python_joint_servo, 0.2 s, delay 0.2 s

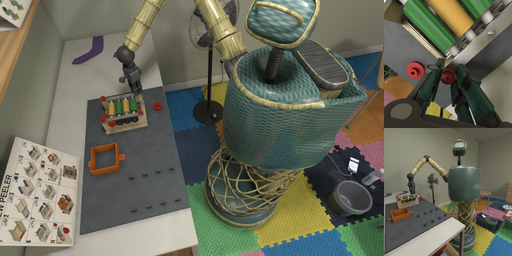R joints 157 44 4 122 -60 -50 2, 590 -401 132, 1 1 -100, 50 -87 -1, 22. Torso joints 554. Base. Camera 434 569 1012, -9 -58 -81, -98 20 -4
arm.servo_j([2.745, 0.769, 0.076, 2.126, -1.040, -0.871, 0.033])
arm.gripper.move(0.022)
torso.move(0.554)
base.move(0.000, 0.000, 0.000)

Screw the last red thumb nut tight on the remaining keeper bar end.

arm.servo_j([2.745, 0.574, -0.049, 2.122, -0.812, -0.718, 0.806])
arm.gripper.move(0.012)
torso.move(0.553)
